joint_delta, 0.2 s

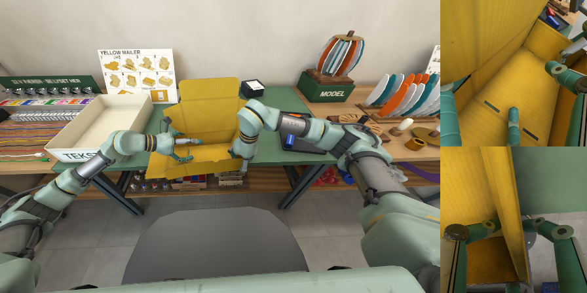R joints 74 31 -76 113 -145 123 -18, 448 -112 844, 3 2 -100, -58 -81 -4, 33, tips 0 -27 145, 19 10 144, -22 11 144. L joints 44 46 -48 109 -108 53 -78, 528 87 881, 35 -81 -47, -42 -58 70, 99, tips 0 58 147, 50 -29 146, -49 -28 146. Torso joints 295. Base. Camera 102 -4 1329, 67 -4 -74, -6 -100 0

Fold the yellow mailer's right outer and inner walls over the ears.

R495506498503504495491484t500511496i489494495m511496496 L492501495497495495489524i498503501m473472490 B500500500
